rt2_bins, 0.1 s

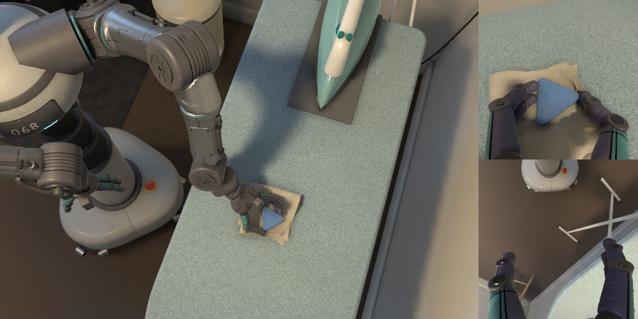R 273 42 981, 0 0 -100, 0 100 0, 83, tips 0 -50 96, 8 49 97, -8 49 97. L 435 315 896, 65 40 -64, 45 -89 -10, 41, tips 0 27 97, 8 -24 97, -8 -26 97. Camera 583 182 1843, -29 14 -95, 44 90 0

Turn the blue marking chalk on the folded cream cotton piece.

0 128 128 128 128 128 128 0 128 128 128 128 128 128 128 128 128 128 128 128 128 128 128 175 128 124 127 128 132 128 128 131 128
